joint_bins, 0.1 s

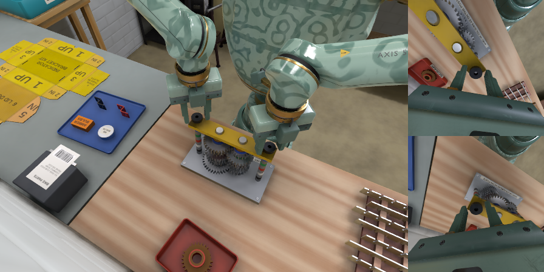R joints 114 25 -119 112 -102 77 -162, 405 -93 179, 0 1 -100, -66 75 1, 40. L joints 111 26 -115 112 121 -81 145, 404 94 178, -1 0 -100, -66 75 0, 41. Torso joints 390. Base. Camera 726 120 625, -50 -30 -81, -49 87 -2

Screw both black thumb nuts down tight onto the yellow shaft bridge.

128 128 128 128 128 128 128 0 128 128 128 128 128 128 129 1 128 128 128 128
